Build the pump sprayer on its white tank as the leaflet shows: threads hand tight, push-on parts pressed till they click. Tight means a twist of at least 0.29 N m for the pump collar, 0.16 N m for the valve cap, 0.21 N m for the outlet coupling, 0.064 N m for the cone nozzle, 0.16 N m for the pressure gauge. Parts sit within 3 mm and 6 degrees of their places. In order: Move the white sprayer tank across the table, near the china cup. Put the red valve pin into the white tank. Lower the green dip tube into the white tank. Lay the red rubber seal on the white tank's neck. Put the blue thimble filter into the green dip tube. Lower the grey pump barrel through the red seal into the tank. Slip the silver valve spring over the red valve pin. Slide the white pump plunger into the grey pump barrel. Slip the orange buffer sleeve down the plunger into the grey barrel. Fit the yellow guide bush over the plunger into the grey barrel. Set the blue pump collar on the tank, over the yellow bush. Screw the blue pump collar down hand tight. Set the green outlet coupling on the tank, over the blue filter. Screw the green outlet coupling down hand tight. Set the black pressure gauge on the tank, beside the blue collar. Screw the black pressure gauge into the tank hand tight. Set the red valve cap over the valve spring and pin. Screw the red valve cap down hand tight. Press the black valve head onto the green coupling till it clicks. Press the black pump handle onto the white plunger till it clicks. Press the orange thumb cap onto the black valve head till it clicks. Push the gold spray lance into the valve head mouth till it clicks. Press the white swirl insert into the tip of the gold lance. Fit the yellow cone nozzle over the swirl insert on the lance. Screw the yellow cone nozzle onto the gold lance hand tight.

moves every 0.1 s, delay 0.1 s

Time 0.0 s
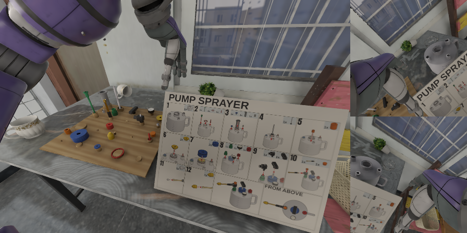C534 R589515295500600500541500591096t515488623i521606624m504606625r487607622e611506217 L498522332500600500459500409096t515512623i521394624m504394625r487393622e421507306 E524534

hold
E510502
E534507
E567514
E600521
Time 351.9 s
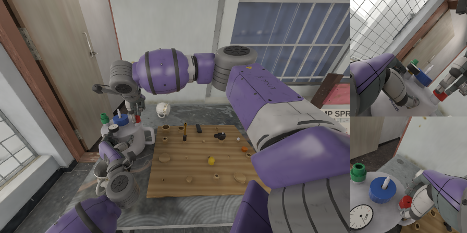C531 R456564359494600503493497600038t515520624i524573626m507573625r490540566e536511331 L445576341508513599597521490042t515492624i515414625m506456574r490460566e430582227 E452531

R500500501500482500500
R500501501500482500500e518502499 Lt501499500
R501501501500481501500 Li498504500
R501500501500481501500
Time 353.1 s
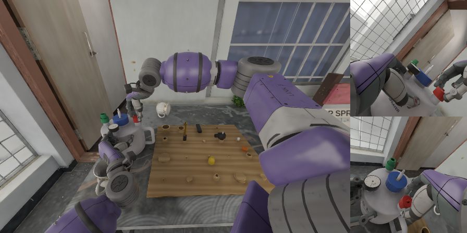C531 R456564359494600498429497571038t515520624i524573626m507573625r490540566e551517331 L445575341508513599597521490042t517492625i515415625m506456574r490460566e430581227 E452531

R499501500501500497500t500503500i500497500m500498501 Lt501499500
R499501500502500494500t500505500i500494500m500496501
R499500501502500495500m500495500
Rt500504500i500495500m500494500
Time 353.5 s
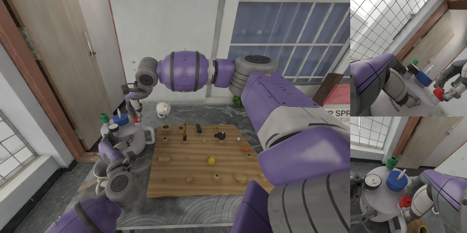C531 R456564359500600500429500571030t515524624i524568626m507570626r490540566e549515331 L445575341508513599597521490042t517492625i515415625m506456574r490460566e430581227 E452531

Rt500504500
R500500500500502500500t500502499m500499499
R500501500500515500500t500508498i499495499m499496498r500500499 Lt501499499
R500501500499530500500t501515496i499492498m499493497r500500497
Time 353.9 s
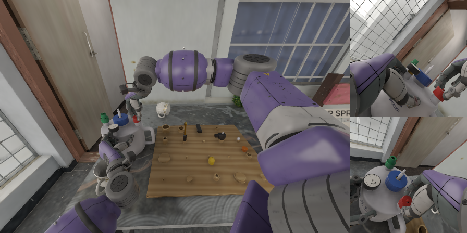C531 R456564359500600500436500577027t515525624i524566626m506568625r490540565e547515331 L445575341508513599597521490042t517492625i515415625m506456574r490460566e430581227 E452531

R499501500499542500500t502516496i499492497m499492497
R499501500500550500500t503517496i499491497m500492497r500500497
R499500500501554499500r500500497
R499500500500554499500i498491498e449490493 Li498503500
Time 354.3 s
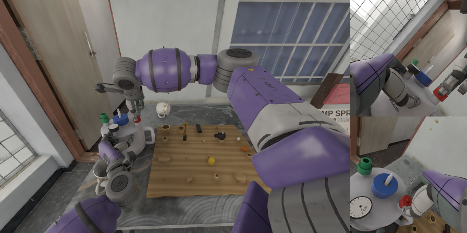C531 R456564359499600499492501600024t514527624i524565625m506566625r490540562e537512331 L445575341508513599597521490042t518492624i515415625m506456574r490460566e430581227 E452531

R499500500500555499500r500501497
R500500500500552499500e451498488
R500501499500547499500 Lt500499501
R500501499500536499500t503515496m500493498r500501497e467500488
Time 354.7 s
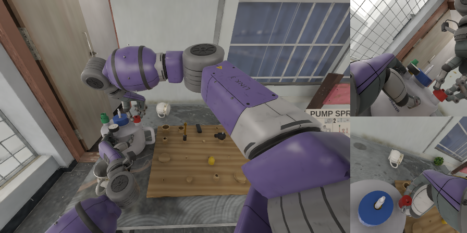C531 R456564359500600500572500569024t515527624i524566626m506566625r490541559e511510326 L445575341508513599597521490041t518492624i515415626m506456574r490460566e430582227 E452531

R500501500500521500500
Lt500498500
Rt501514496m500494498r500501499
Rt501513496
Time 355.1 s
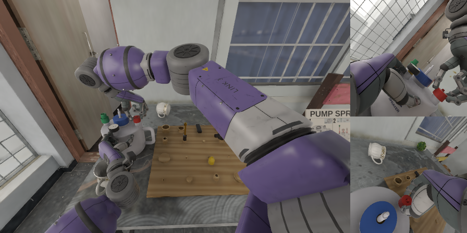C531 R456564359500600500584500555024t515527624i524566626m506566625r490543556e507510324 L445575341508513599597521490041t518491625i515415626m506456574r490460566e430582227 E452531

Rt501510498i499493498m500496499 Lt500499500
Rt500503500i500498500m500498500
R500500500500501500500t500499500i500501500m500501500r500499500
R499500500500500500500t500499500i500501500m500501500
R499501500t500498500i500502500m500502500
Rt500498500i500502500m500502500 L500503500
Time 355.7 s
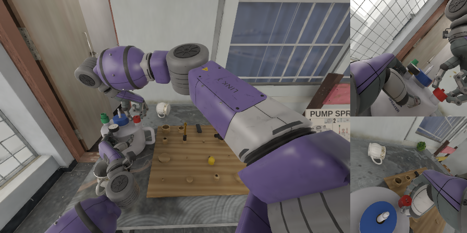C531 R456564359500600500584500555028t515525624i524568626m506568625r490542556e506510324 L445575341508513599597521490041t518491624i515415626m506456574r490460566e430582227 E452531

R500500500500498500500t500495500i499506500m500505500r500500502
R500500501500485500500t500496500m500505500r500499505
R500500501500470500500i500503500m500503500r500499505e525492507 Lt499500499
R500500501500458500500r500499506 Li498503499
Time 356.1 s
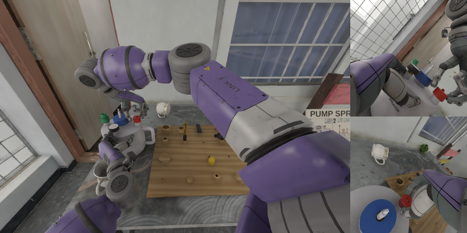C531 R456564359500600500578500563037t515521624i523573626m506572625r490542558e509510325 L445576341508512599597521489041t518491624i515415626m506456574r490460566e430582227 E452531

R500500501500450500500r500499505e545494510 Lt499500500
R500500500500448500500r500499504
R500500500499446500500e552512510 Lt498500501
R500500500499446501500r500500501
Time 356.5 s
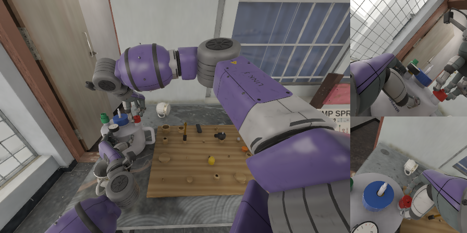C531 R456564359501600500517500599038t515520624i524574626m506573625r490540565e527508329 L445575341508513599597521489042t517492624i515414625m506456574r490460566e430582227 E452531

R500500501500448501500r500500501
R500500501500454501500 L499503500t498499500
R500501501500463501500e523510500
R500500501500480501500
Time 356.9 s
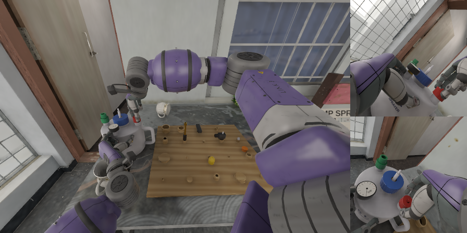C531 R456564359501600500443500582038t515520624i524574626m506573625r490540566e546515331 L445575341508513599597521489042t516492625i515414625m506456574r490460566e430582227 E452531

Li499503500
R500501501499499500500 Lt499499499
hold
Li498503501
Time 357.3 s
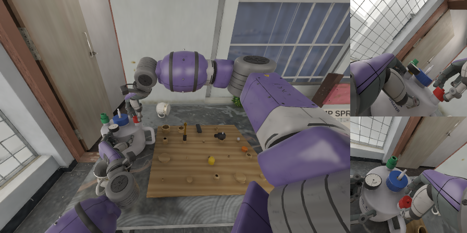C531 R456564359500600500429500570038t515520624i524574626m506573625r490540566e549516331 L445576341508513599597521489042t515492624i515415625m506456574r490460566e430582227 E452531

Rt500503500i500495499m500497500 Lt501499500
R500500500500501500500t500505500i500493499m500495500
Ri500494500m500495500
Rt500504500i500496500m500495500
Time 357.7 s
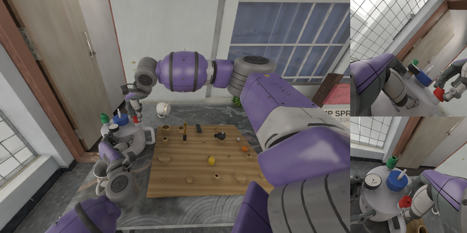C531 R456564359500600500429500571030t515524624i524568625m506570625r490540566e549516331 L445576341508513599597521490041t515492624i515415626m506456574r490460566e430582227 E452531

R500501501500499500500t500504500
Rt500503499m500498499 Li498502499
R500501500500503500500t500510498i499495499m500496498r500501498 Lt500500501
R500501500500516500500t501516496i498492498m500493497r500500497 Li497502499
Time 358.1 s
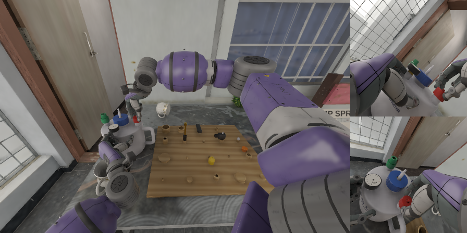C531 R456564359500600500429500570027t516525624i524567626m506567625r490540566e549516331 L445576341508513599597521490041t515492624i515415626m506456574r490460566e430582227 E452531

R500501500499530500500t501516496r500500497e482490500
R500501500499542499500t502516495i499491497m500491497r500500497
R500501501500551499500r500500497
R499501501501554500500i499490497m499491497r500500497e452488496 Lt501499500
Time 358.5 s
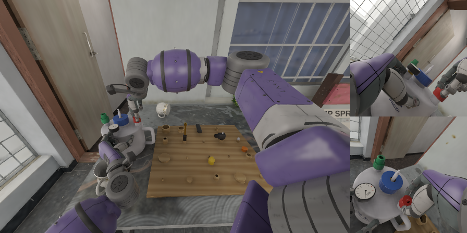C531 R456564359500600499462501593024t515527624i524566625m507567625r490540562e542513331 L445576341508513599597521490042t515493625i515415625m506456574r490460566e430582227 E452531

R499501500501555500500t502516496i498491498r500501497
R500500500500554499500 Lt501498500
R500501500500552499500r500501497e451502489
R500501499500546499500e459500487
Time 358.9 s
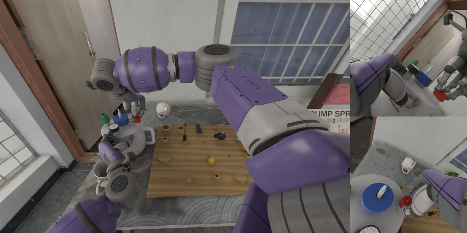C531 R456564359500600500551501586024t515527624i524565625m506566625r490541558e516510328 L445576341508512599597521489042t515492625i515415625m506456574r490460566e430582227 E452531

R500501499500537499500e465498487 Lt502498500
R499501500500520500500r500501499
R499501500500506500500 Li498502500
Lt503498499
